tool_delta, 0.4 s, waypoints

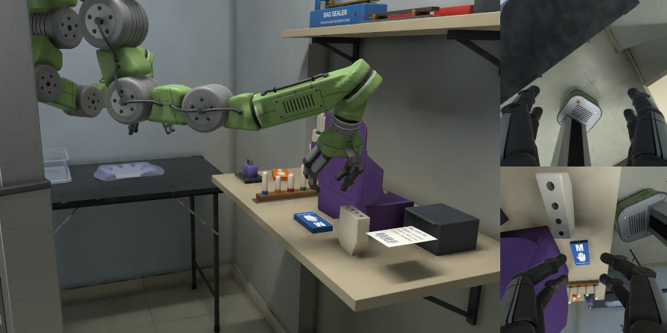R 179 287 1028, -11 90 42, -97 0 -26, 50, tips 18 -33 147, 18 33 147, -18 33 147, -18 -33 146. L -357 282 1695, 9 99 5, 96 -7 -27, 126, tips 18 74 147, 18 -74 147, -18 -74 147, -18 74 147. Base. Camera 430, 0 24 97, 100 -1 0

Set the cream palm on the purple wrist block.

R582463471500501500501t500500500i500500500m500501500r500499500 L500501500 B500500500
